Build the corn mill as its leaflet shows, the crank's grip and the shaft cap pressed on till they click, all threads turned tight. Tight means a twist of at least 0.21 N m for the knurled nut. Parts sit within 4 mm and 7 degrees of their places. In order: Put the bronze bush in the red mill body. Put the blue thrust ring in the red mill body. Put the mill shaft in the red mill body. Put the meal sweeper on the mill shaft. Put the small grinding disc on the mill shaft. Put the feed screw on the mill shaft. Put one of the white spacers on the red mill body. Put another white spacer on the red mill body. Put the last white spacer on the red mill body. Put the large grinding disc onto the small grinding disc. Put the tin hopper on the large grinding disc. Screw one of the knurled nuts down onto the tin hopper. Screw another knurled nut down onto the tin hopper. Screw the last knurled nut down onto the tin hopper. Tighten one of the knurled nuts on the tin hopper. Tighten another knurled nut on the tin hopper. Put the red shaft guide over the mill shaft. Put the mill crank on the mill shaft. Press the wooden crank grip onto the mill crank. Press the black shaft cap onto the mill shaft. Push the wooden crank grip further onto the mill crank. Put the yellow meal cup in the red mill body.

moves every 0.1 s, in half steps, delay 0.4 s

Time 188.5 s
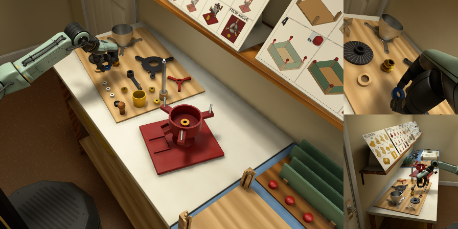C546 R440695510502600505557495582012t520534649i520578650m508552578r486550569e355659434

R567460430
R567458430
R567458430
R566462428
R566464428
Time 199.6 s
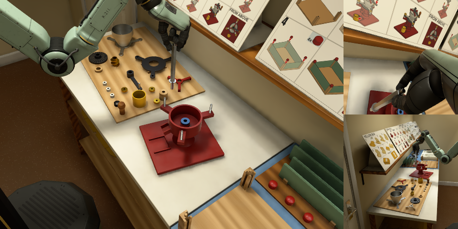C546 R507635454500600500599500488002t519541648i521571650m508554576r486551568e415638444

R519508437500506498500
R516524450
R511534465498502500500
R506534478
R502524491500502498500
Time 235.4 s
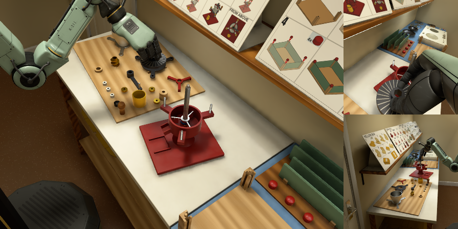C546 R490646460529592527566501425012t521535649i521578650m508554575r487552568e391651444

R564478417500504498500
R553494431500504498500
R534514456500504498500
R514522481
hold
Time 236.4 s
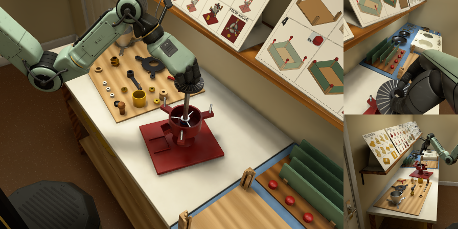C546 R515642427530592525563501422012t521535649i521578650m508554575r487552568e408644433

R497510503
R497510503
R498512500
R498512498
R498518498
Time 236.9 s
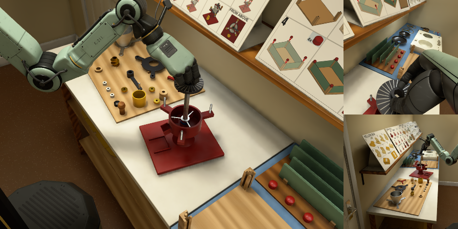C546 R515643428531592524563499422012t521535649i521578650m508554575r487552568e406645434

R498532498
R498550500
R498564500
R498572500
R498576498
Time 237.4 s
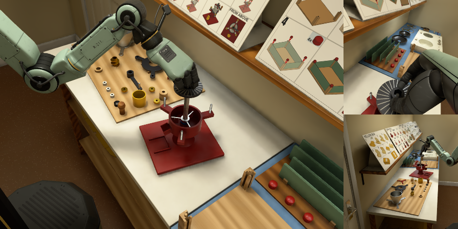C546 R515650428531592524563499422012t521535649i521578650m508554575r487552568e403647433

R498574498
R498570498
R498554500
R498536500
R498516500
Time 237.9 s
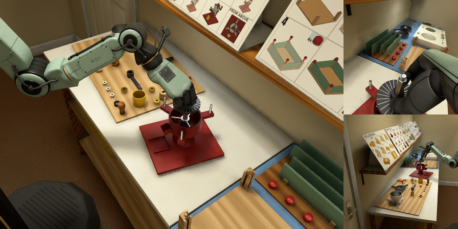C546 R515669428530592524563500422012t521535649i521578650m508554575r487552568e394651433

hold
R498498498
hold
hold
R498500500t501508498i501493498
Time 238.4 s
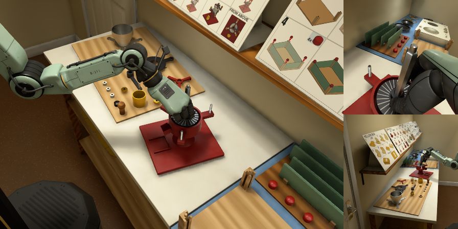C546 R515681428531592524563499422012t521535649i521578650m508554575r487552568e391652433

R498498500t499500500i500499500
Rt500499500i500501500
R498494498
R490480492t500499500i500501500
R477466489
R449468491500498500500t499495500i499504500m500499503r500499503
R425478502498496502500m500498508r500498507
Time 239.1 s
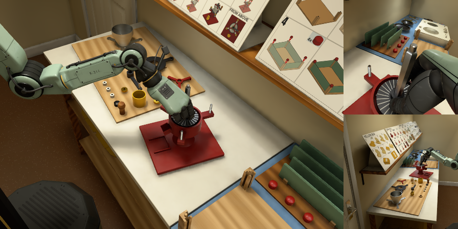C546 R515680428531592524563499422015t521533649i521580650m508554575r487552568e391652433

R417494532498494502500m500498509r500497508
R424508563500492500500t499499500m500500507r500499506
R428516577500492502500m500501505r500499505
R431518580500492502500m500500503
R431520580500492502500m500500503
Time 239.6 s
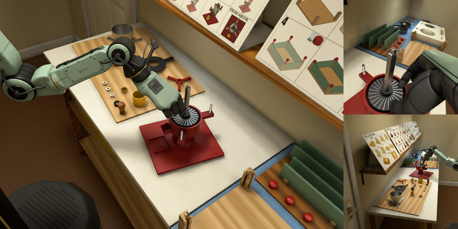C546 R502673427531592524564499423020t521529649i520583650m508552581r487550573e380656433

R432520582500490502500r500500501
R434518584500490502500m500501502
R436518585500490502500
R441518586500490502500
R443520588501492504500
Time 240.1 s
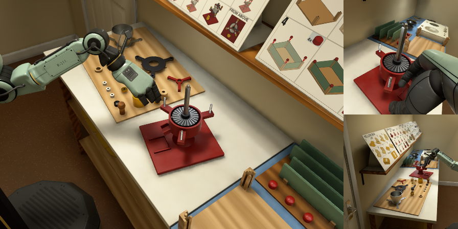C546 R482678448529592525569498428021t520528649i520584650m508552588r487548579e362659435

R446520591503492503500
R448518593502490502500
R451518594500490502500
R455518598500490502500
R460518601500490502500
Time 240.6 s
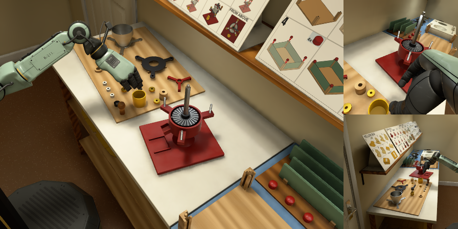C546 R465682472526593527575499433021t520528649i520584650m508552590r487548580e354659433

R464518600500490502500
R466518599500492502500
R466518601501492504500
R466516601501490504500
R468516601500490502500
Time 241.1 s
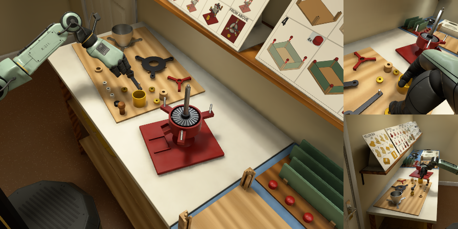C546 R452687499523593529580499440021t520528649i520584650m508552590r487548580e357659437

R468518599502492502500
R471518594502492502500
R477516574500492502500
R484512550
R491508524
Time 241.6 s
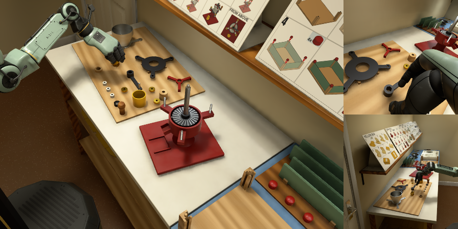C546 R442692530520593530585499447021t520528649i520584650m508552590r487548580e363657451

R497502507
hold
hold
R500520500500498500500
R500542502
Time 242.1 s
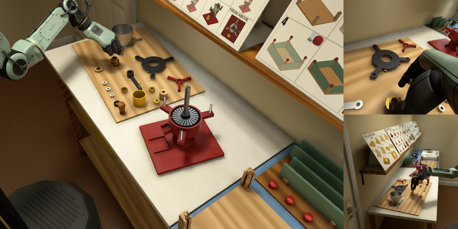C546 R438696542518594531586500449021t520528649i520584650m508552590r487548580e365655458

R500546500
R500538500
R500522500
hold
hold
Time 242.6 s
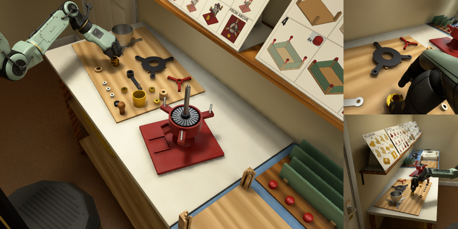C546 R438701542518594531587500450021t520528649i520584650m508552590r487548580e365656458

Rt500503500i500498500
Rt500506500i501494500
hold
Rt499505500i500494500
Rt499505500i500495500
Rt500505500i501494500
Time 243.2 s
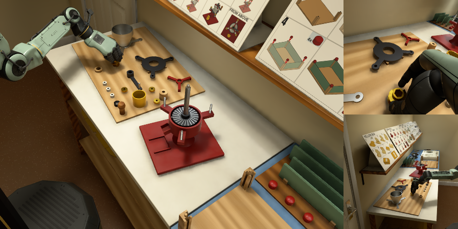C546 R438705542518593531587500450017t520531649i520582650m508552590r487548580e364656457

Rt500503500i500499500
Rt501506498i501493498m500500499r500500499
Rt501512496i502487496m500500496r500500497
Rt501516495i502483495r500500496
R502498498t501513496i502487496m500500496r500500496
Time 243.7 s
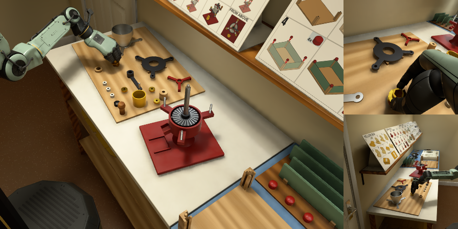C546 R438705542518593531587500450010t520536649i521577651m508553590r487548580e364656457

R508480488t500508498i501492498m500500496r500500497
R517460474t500507498i501493498m500500496r500500497
R534450450500502500500m500500496r500501497
R548448428500504500500t501508498m500500496r500501497
R552450419500504500500t501510498i501491498m500500496r500501497
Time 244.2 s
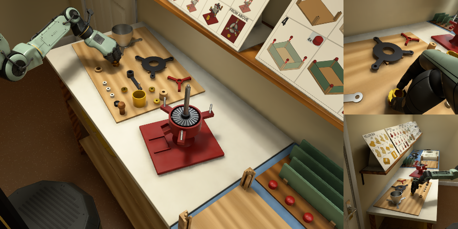C546 R440702540518593531587500450009t519536649i521575650m508553583r487548574e364656457

R554450419500504498500t502511497i502489497m500500497r500501497
R555450421500504498500t502513497i502488497m500501497
R555450421t501514496i502486495r500501498
R553450421498504500500t501515496i502485495r500502499
R553450421498506500500
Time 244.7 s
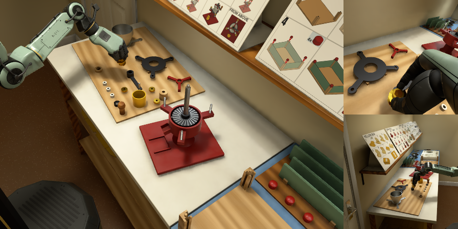C546 R452690522518593531585501448009t519536649i521575650m508553578r487550570e365658448

R555450421
R555450421500504498500
R553450421
R553450421498504498500
R555448421498506498500
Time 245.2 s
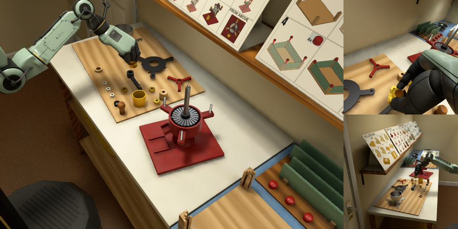C546 R467676500519594530584501446009t519536649i521575650m508554576r487552568e368658445

R555450421
R555450421500504500500
R552450419500504500500
R552448419498504498500
R553450421498504498500
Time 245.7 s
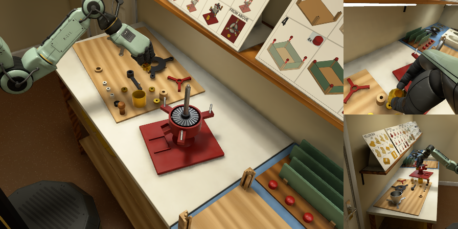C546 R482662477520593529582500443009t519536649i521575650m508554576r487552568e377656444

R553450421500504500500
R555448421500506500500
R555448421
R553452421498504498500
R552456419498504498500
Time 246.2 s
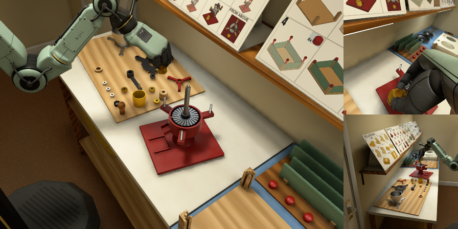C546 R497648455521593529580501440009t519536649i521575650m508554576r487552568e393651440

R551462422500504498500
R538488441
R523512466t502516496
R509516486
hold
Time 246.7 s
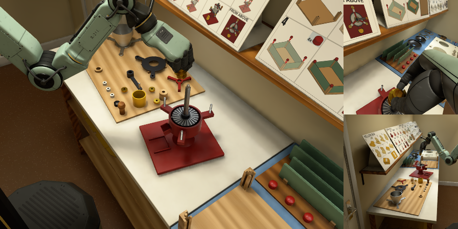C546 R512635432522594528578500437009t519536649i521575650m508554576r487552568e410642432

R497500503500502500500
hold
hold
R500506500
R500512502502500502500
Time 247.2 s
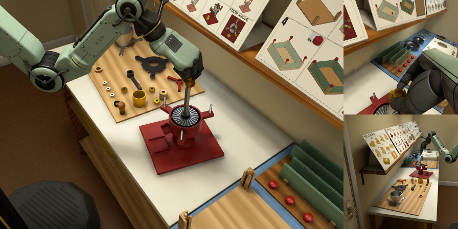C546 R515637428522593528577500437009t519537649i521575650m508554576r487552568e411641430

R500514502503498503500
R500514500502498502500
R500516500
R500518500
R500532500
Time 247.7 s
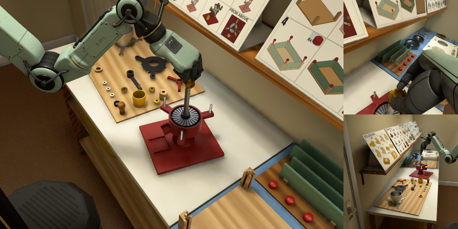C546 R515640428521593529578502437009t519537649i521575650m508554576r487552568e411642430

R498552500
R498570500
R500578500
R498578500
R498574500
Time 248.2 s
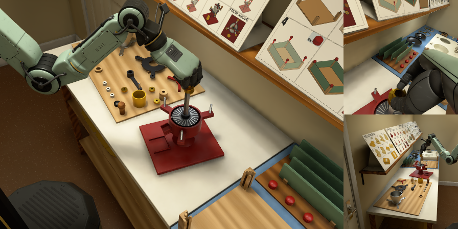C546 R515648428520593530578503437009t519537649i521575650m508554576r487552568e406645430

R498556500
R498534498
R500512498
hold
hold
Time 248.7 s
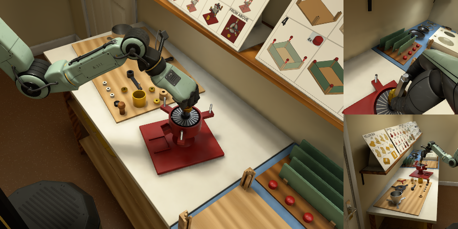C546 R515669428520593530578503437009t520537649i521575650m508554576r487552568e398649430

Rt502512497i502489497
Rt501504499i501496499
R500498500t500499500i500501500
R500494500
R500474502t500499500
R498448502i500501500
R498422500t500497500i500503500m500500502r500499502
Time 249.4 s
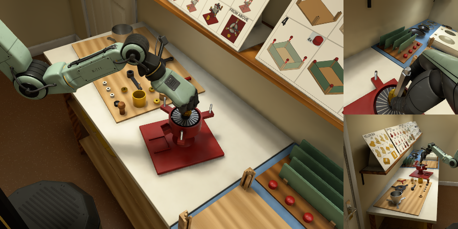C546 R515670428521593530578503437010t520536649i521576650m508554576r487552568e397649430

R496402501500500502500t500495500i499505500r500498506
R491394504m500499508r500497508
R481398508498498502500m500499505r500498508
R462410514497496503500m500499508r500499505
R445430520495494505500m500500506r500500503
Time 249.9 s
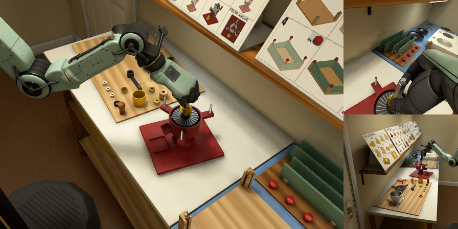C546 R515653428521593530578503437015t520532649i521580650m508554577r487551570e403646430

R428480526493492506500m499500506
R418530528493492506500r500500501
R415556531493492508500
R416562530493494508500
R419566532493494506500
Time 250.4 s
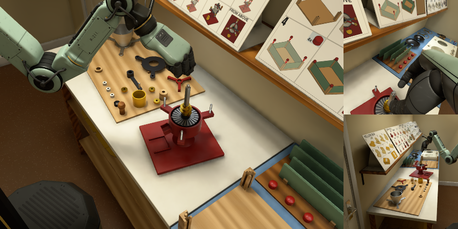C546 R505633431519594527579502439018t520530649i520582650m508552587r487549579e407644432

R420566536493492506500
R422564539493492506500
R427566542491492506500
R432568547491492506500
R438568552493492506500
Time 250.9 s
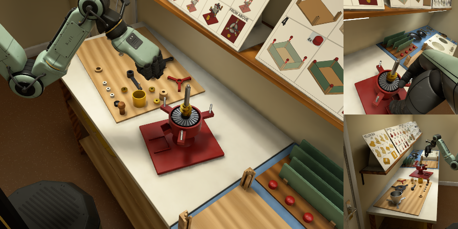C546 R481649440513597521583501444018t520530649i520582650m508552589r487549579e382655435

R443568557493492506500
R447570560493492506500
R453570565493492506500
R457570568493492504500
R462570572493492504500
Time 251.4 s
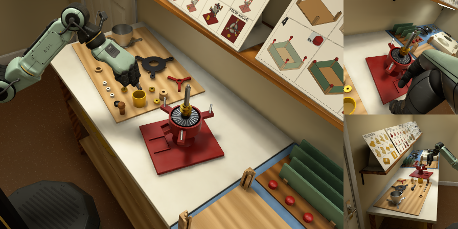C546 R462668453507599514587501450018t520530649i520582650m508552589r487549580e359659434

R465570573493492504500
R465568573493494504500
R466566571493494506500
R475554554495494505500
R483538536498496502500
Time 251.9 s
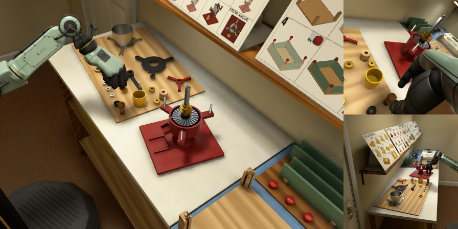C546 R449687471503600505590500457018t520530649i520582650m508552589r487549580e352659431

R492520518
hold
hold
hold
hold
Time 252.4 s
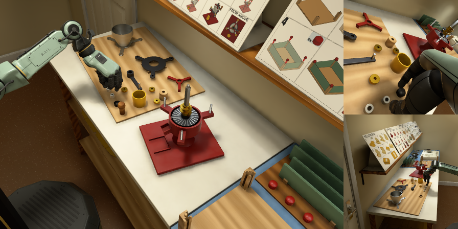C546 R442702486500600499592500461018t520530649i520582650m508552589r487549580e354659433

R500522500t500502500i500498500
R500542500t500507499i501493499m500500499r500500499
R500546500t500502500i500498500m501500500r500499500
R500538500r500500501
R498522500m500500501r500500501
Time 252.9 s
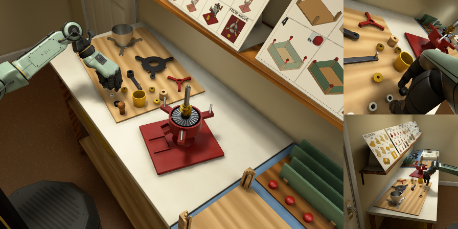C546 R442703486500600500592500461018t520530649i520582650m508552589r487549580e353659433

hold
R500500500
hold
Rt500503500i500498500
Rt500506500i501495500
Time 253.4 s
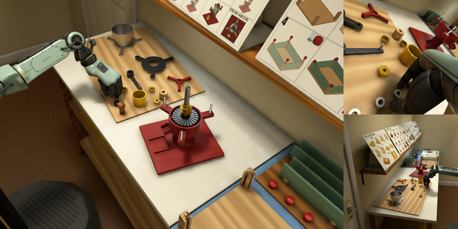C546 R442712486500600500592500461014t520533649i520580650m508552590r487548580e353659432

Ri501494500
Rt500505500i501494500
Rt499505500i500494500
Rt500502500i500499500
Rt501505498i501494498m500500499r500500499
Rt502511496i502489496m500500496r500500496
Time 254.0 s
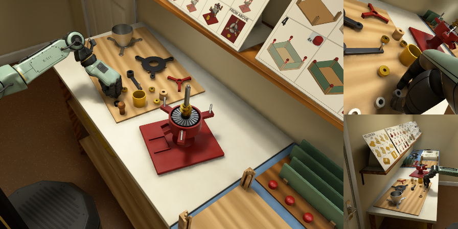C546 R442712486500600500592500461006t520538649i521575650m508552590r487548580e353659432

R500496500t502515495i502485495
R503476497m500500496r500500496
R513454493i502486495m500500496r500500497
R535440482m500500496r500500497
R555436472m500500496r500500497
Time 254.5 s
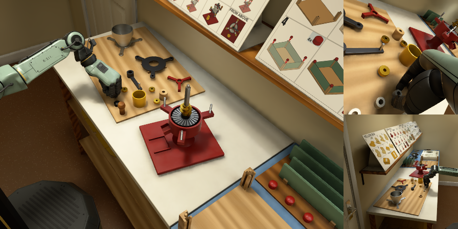C546 R442712486500600500592500461002t519540648i522572650m508552587r487548577e353659432

R570438465t503515496m500500496r500501497
R576444461
R579448460m500500497r500501497
R579450459
R579450459m500501497r500501498
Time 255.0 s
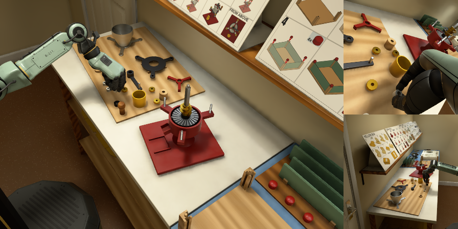C546 R451698481500600501592501461002t519541648i521571650m508553581r487549572e358659436

R579452459
R579456459r500502499
R583458458
R585462457
R585466455
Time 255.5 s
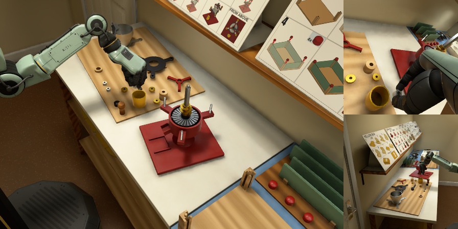C546 R473684470499600501592501461002t519541649i521571650m508553576r487550568e374657442

R585470455
R586474455
R586478455
R588482454
R588486454
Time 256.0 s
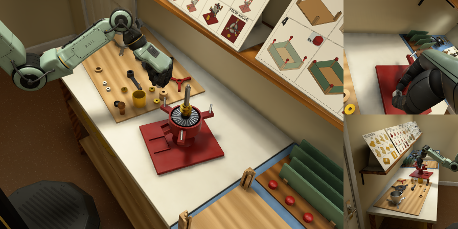C546 R497673457499600500592501461003t519541649i521571650m508554576r487552568e394650443

R588490452
R586496455
R581504458
R557520471t504515495i502487496
R530530485
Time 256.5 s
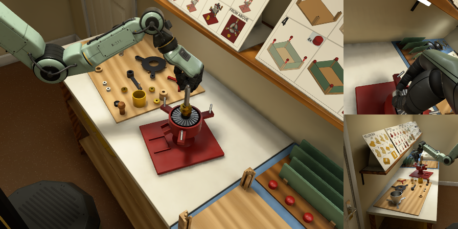C546 R522668444499600500592501461003t519541649i521571650m508554576r487552568e415638440

R510522498
hold
hold
hold
hold
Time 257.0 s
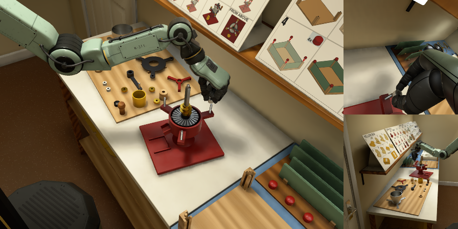C546 R538672436499600500592501461002t520541648i521572650m508554576r487552568e424630437

R500502500500500498500
R500504500
R498504500501500496500
R498504500
R498506500500500498500
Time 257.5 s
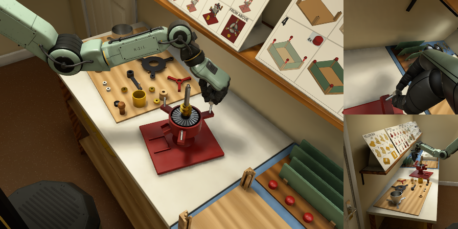C546 R538672436500600500592500461002t520541648i521572650m508554576r487552568e424631437

R500508500500500498500
R500510500
R500510500
R500510500
R500510500
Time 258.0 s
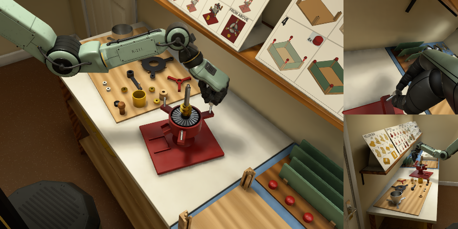C546 R538674436503600500592498461002t520541648i521572650m508554576r487552568e422633437

R500510500
R500510500
R498510500
R498510500
R500512500
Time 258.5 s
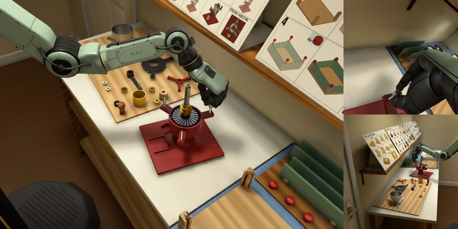C546 R538677436503600500592498461002t520541648i521572650m508554576r487552568e422633437

R500512500
R500510500
R500510500
R500510500
R498510500
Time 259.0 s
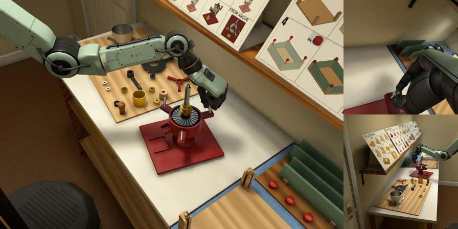C546 R538680436503600500592498461002t520541648i521572650m508554576r487552568e421633437

R498510500
R500510500
hold
hold
hold
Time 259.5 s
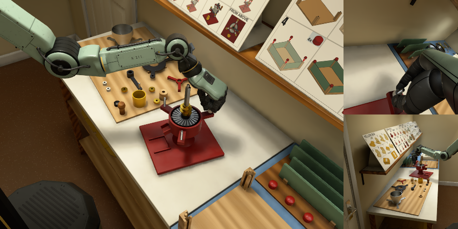C546 R538683436503600500592498461002t520541648i521572650m508554576r487552568e421634437

Rt503510497i502489496
R500498500t501503499i501496499
Rt499500500i500501500
R500492500t499500500
R498476500t500500499i499501500
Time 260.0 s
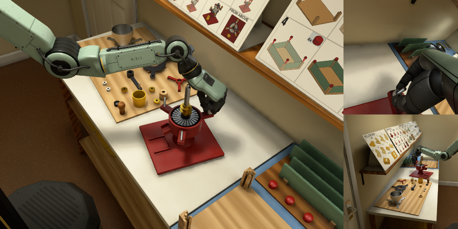C546 R538684436503600500592497461002t520541648i521572650m508554576r487552568e421634437

R495454503t501499500
R482434510t501497500i500503500
R465426520t500494500i499506499m500499503r500498503
R442452535i499505499m500500505r500499506
R424484547t500496500i499503500m500497507r500499506
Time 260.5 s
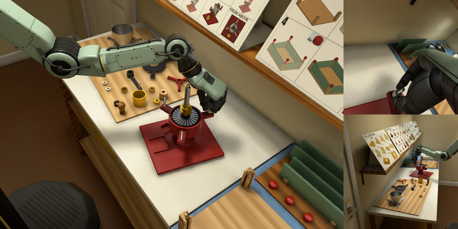C546 R537678436503600500592497461006t519539648i521574650m508554576r487552568e421634437

R417514551m500499508r500499507
R417528551m500501505r500498505
R416534549501498504500i500499500m500502504r500498504
R417534551m500500503
R417534551499500504500m500500503
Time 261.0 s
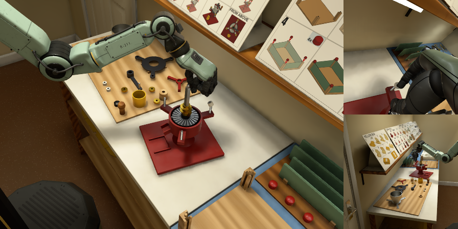C546 R523668445504600500592496461014t519533648i520581650m508551582r487550574e409642441

R417534551r500500501
R415536551
R416536549
R416534549
R417534551501500504500
